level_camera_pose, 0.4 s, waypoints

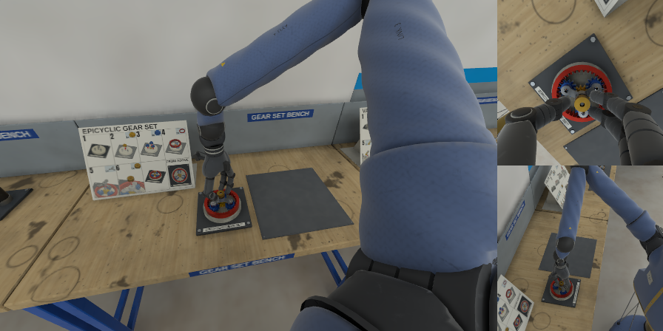R -106 493 487, 0 100 0, 47 0 88, 32, tips 0 -28 176, 15 26 178, -15 27 178. Head -33 37. Camera 587, 0 60 80, 100 0 0
R473623372500600500547500588032t500500500i500500500m500500500 E500500

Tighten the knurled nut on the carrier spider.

R474623372500600500486500599020t500506500i500493500m500494500
